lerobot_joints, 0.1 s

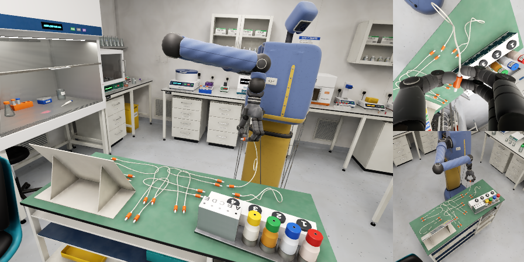R joints 101 34 -98 135 -84 -9 140, 591 -91 302, 25 3 -97, 61 77 18, 6, tips 0 -15 158, 15 12 160, -15 14 161. Torso joints 909. Base. Camera 1546 7 718, -86 -33 -38, -38 92 6
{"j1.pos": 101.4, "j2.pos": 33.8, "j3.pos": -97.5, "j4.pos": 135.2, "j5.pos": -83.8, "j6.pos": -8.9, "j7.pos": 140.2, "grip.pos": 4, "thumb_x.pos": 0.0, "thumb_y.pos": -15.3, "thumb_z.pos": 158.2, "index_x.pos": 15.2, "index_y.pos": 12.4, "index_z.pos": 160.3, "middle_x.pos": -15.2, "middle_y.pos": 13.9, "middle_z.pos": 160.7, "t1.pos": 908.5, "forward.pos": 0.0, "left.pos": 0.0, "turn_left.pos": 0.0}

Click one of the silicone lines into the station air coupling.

{"j1.pos": 107.0, "j2.pos": 32.8, "j3.pos": -96.9, "j4.pos": 134.3, "j5.pos": -83.9, "j6.pos": -5.8, "j7.pos": 130.5, "grip.pos": 0, "thumb_x.pos": 0.0, "thumb_y.pos": 0.7, "thumb_z.pos": 148.3, "index_x.pos": 15.2, "index_y.pos": -1.5, "index_z.pos": 152.4, "middle_x.pos": -15.2, "middle_y.pos": -1.0, "middle_z.pos": 152.7, "t1.pos": 909.2, "forward.pos": 0.0, "left.pos": 0.1, "turn_left.pos": 0.0}
